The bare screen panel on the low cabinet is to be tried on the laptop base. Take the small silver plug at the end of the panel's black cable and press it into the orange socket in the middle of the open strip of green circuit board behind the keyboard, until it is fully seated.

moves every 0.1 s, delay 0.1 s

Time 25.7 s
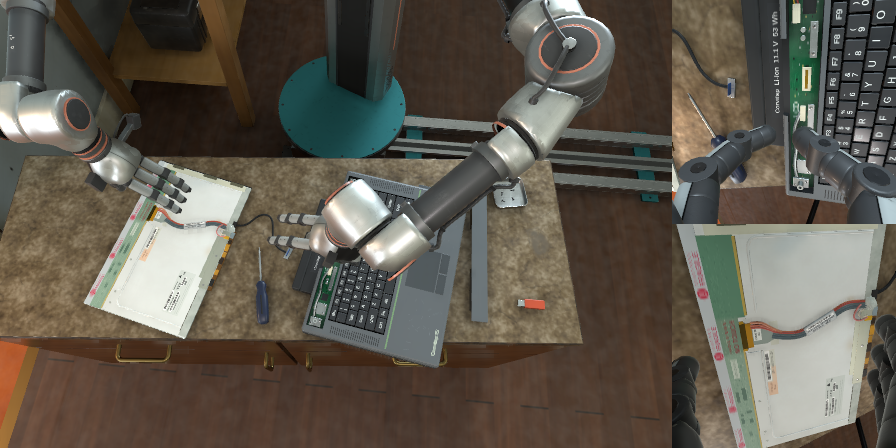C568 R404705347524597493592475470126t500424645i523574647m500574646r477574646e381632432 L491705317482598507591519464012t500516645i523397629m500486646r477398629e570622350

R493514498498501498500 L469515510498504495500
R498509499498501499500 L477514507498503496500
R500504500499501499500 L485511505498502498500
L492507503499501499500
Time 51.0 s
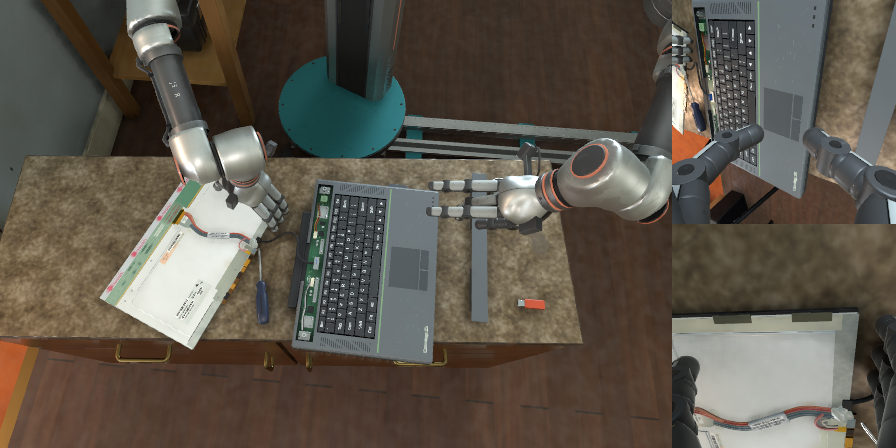C568 R451723350488599507588514455126t500425645i523574647m500574646r477574646e423637416 L557686325449586508585552487029t500524645i523398630m500477647r477398630e628624391

R493500503
R493500504
R492500504
R491500504
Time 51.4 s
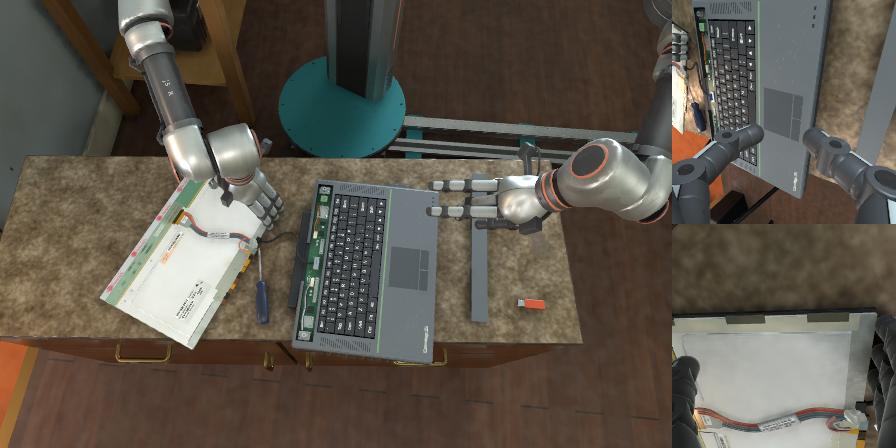C568 R448723352488599506588514455126t500425645i523574646m500574646r477574646e418635416 L557686325449586508585552487029t500524645i523398630m500477647r477398630e628624391

R491500504
R492500504
R495500503
R497501501
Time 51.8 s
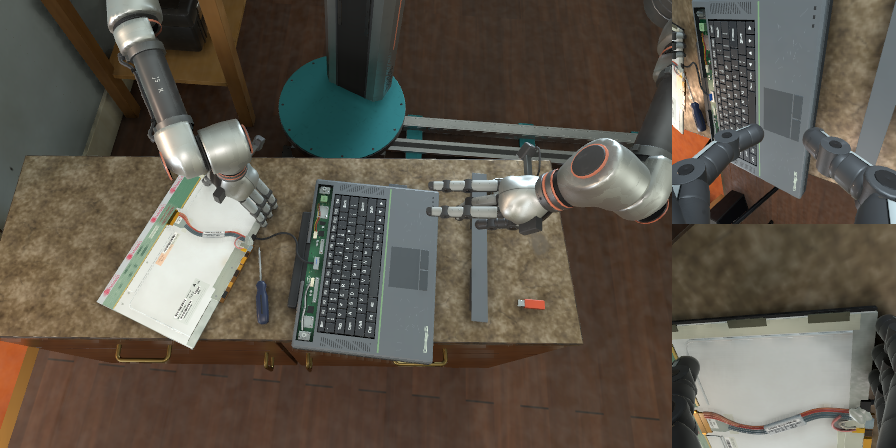C568 R445723353488599506588514455126t500425645i523574646m500574646r477575646e415634417 L557686325449586508585552487029t500524645i523398630m500477647r477398630e628624391

hold
Rr500498501
R500500501m500499501
hold
Rr500497501
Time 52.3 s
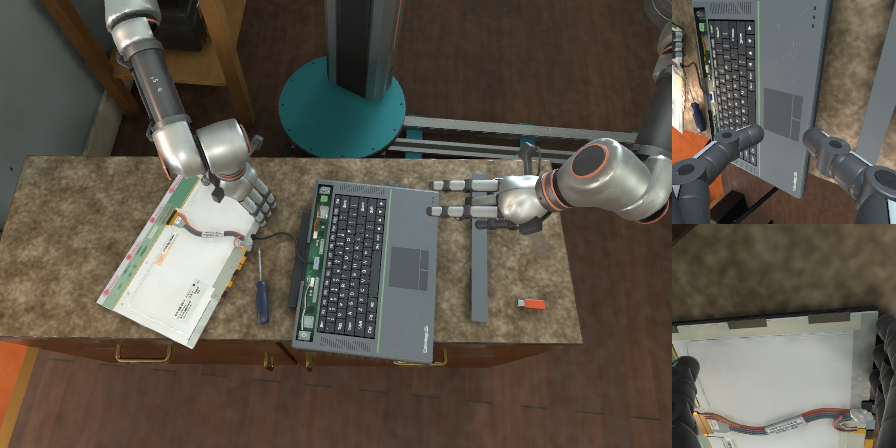C568 R444723353488599506588514455126t500424645i523574646m500575646r477575646e414634417 L557686325449586508585552487029t500524645i523398630m500477647r477398630e628624391

R500500500 Lt500503500m500498499
R501498499 L500499501t500509500m500492499
R503493499r500497501 L501498502t500514500m500487500
R504485499r500498501 L502497503t500518500m500483500
R505478499r500501500 L503496505t500519500m500481500
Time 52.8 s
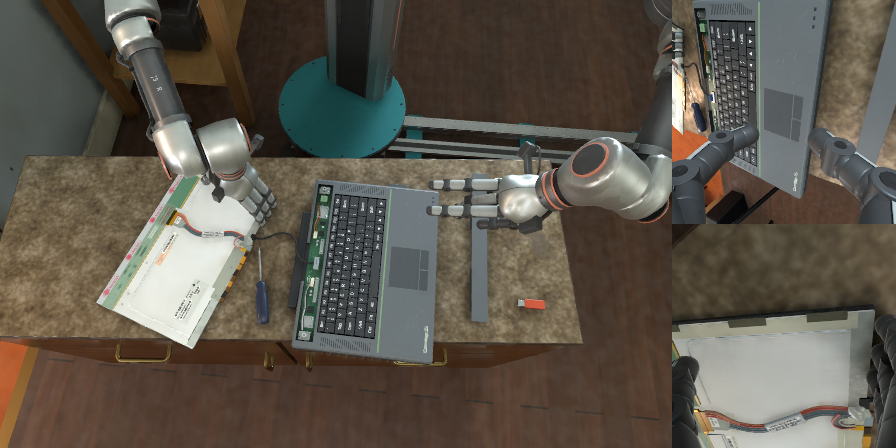C568 R445722353488599506588514455126t500424645i523574647m500574647r477573647e415633417 L557686325449586508585552487041t500530645i523398630m500471646r477398630e629624392

R504470502 L503495506t500520500m500481500
R502465507 L503495506t500521500m500480500
R501463511 L503495506t500522500m500481500
R501464514 L503495506t500522500m500481500e502503506
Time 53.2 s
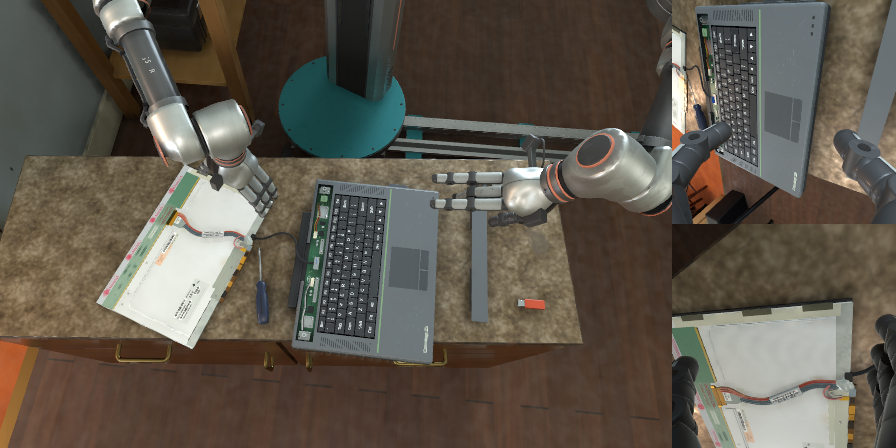C568 R446709354488599506588514455126t500424645i523574647m500574647r477574647e411624417 L558684327449586507585552487084t500551645i523398630m500449647r477398630e630624394

R500466517e485470507 L503495506t500519500m500483500e502503506
R500469517 L502496505e502502505
R500475515 L502497504t500507499e502501504
R499483512 L502498503t500502500m500499500
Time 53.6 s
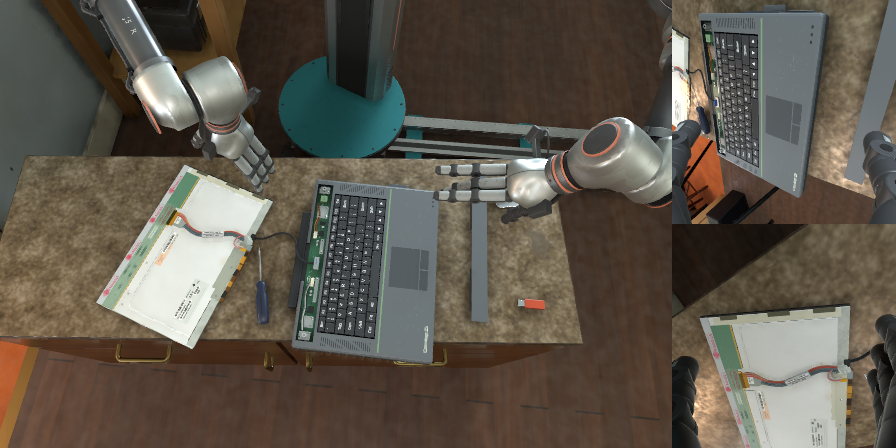C568 R447693362488599506588514455126t500424645i523574647m500574647r477574647e403610421 L560681330449586507585552487126t500574646i523398630m500426647r477398630e632625397

R500491507 Lt500501500
R500497502
hold
hold
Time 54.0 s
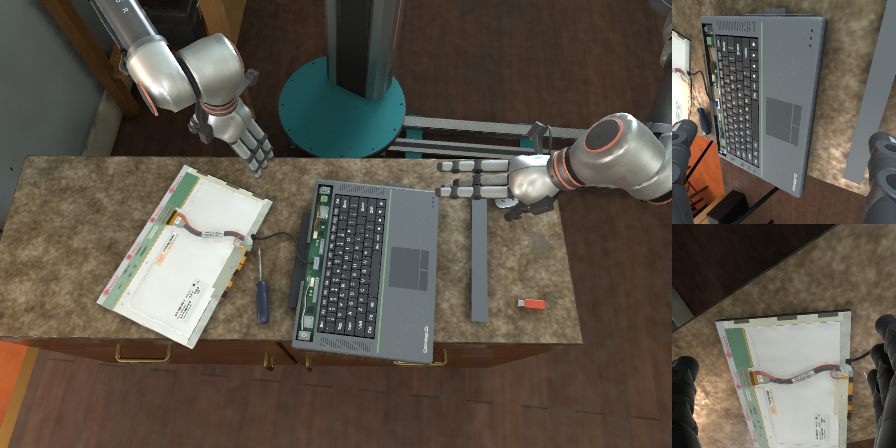C568 R447689364488599506588514455126t500424645i523574647m500574647r477574647e402608421 L560681331449586507585552487126t500576645i523398630m500426647r477398630e632625398

hold
hold
hold
hold
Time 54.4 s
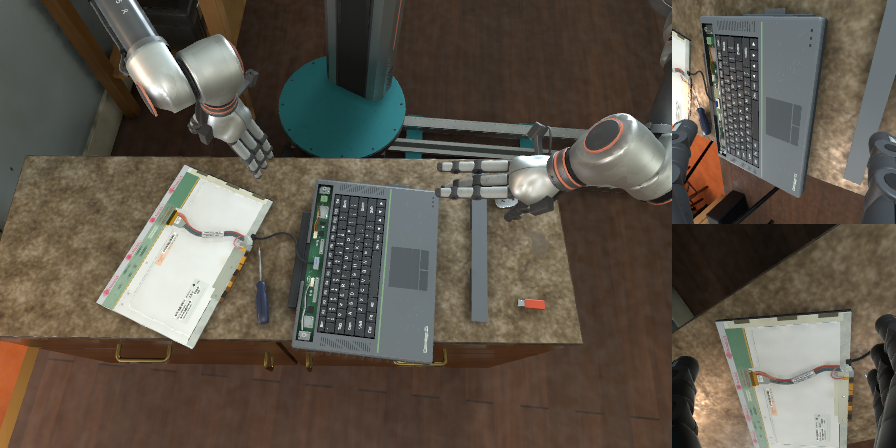C568 R447689364488599506588514455126t500424645i523574647m500574647r477574647e402608421 L560681331449586508585552487126t500576645i523398630m500426647r477398630e632625398

hold
hold
hold
hold
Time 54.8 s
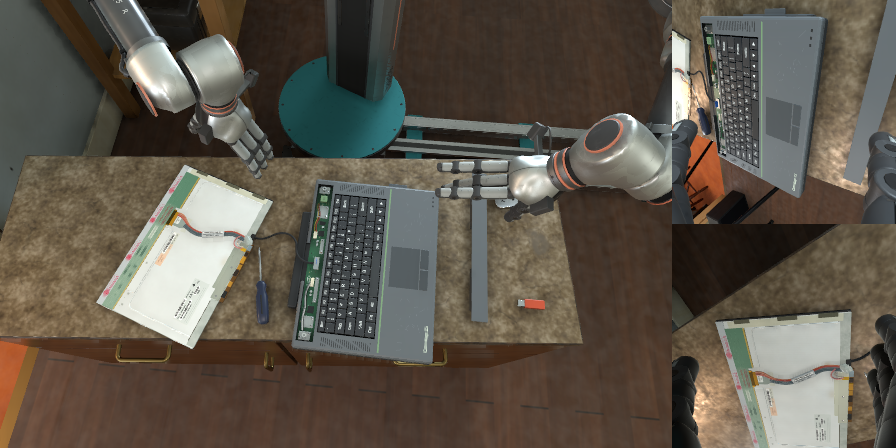C568 R447689364488599506588514455126t500424645i523574647m500574647r477574647e402608421 L560681331449586508585552487126t500576645i523398630m500426647r477398630e632625398

done
